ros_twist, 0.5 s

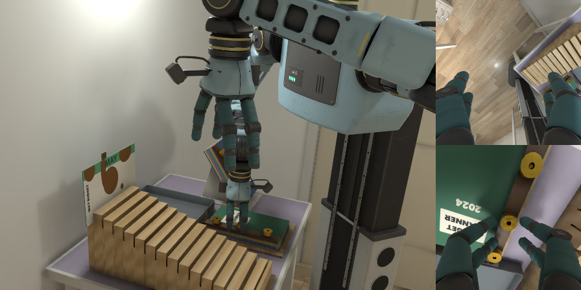R 182 -161 62, 0 0 -100, 41 91 0, 33, tips 19 -25 132, 19 24 131, -19 24 131, -19 -24 131. L 415 218 443, 0 0 -100, 0 -100 0, 112, tips 19 66 131, 19 -66 131, -19 -66 131, -19 66 131. Base. Camera 681 778 663, -39 -86 -33, -92 40 6

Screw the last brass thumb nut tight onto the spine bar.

right_twist: {linear: {x: -0.011, y: 0.035, z: 0.000}, angular: {x: -0.01, y: -0.01, z: 2.11}}
right_gripper: {position: 0.033}
right_thumb: {thumb_x: 0.000, thumb_y: 0.000, thumb_z: 0.000}
right_index: {index_x: 0.000, index_y: 0.000, index_z: 0.000}
right_middle: {middle_x: 0.000, middle_y: 0.000, middle_z: 0.000}
right_ring: {ring_x: 0.000, ring_y: 0.000, ring_z: 0.000}
left_twist: {linear: {x: 0.000, y: 0.000, z: 0.000}, angular: {x: 0.00, y: 0.00, z: 0.00}}
left_gripper: {position: 0.112}
left_thumb: {thumb_x: 0.000, thumb_y: 0.000, thumb_z: 0.000}
left_index: {index_x: 0.000, index_y: 0.000, index_z: 0.000}
left_middle: {middle_x: 0.000, middle_y: 0.000, middle_z: 0.000}
left_ring: {ring_x: 0.000, ring_y: 0.000, ring_z: 0.000}
cmd_vel: {linear: {x: 0.000, y: 0.000}, angular: {z: 0.000}}
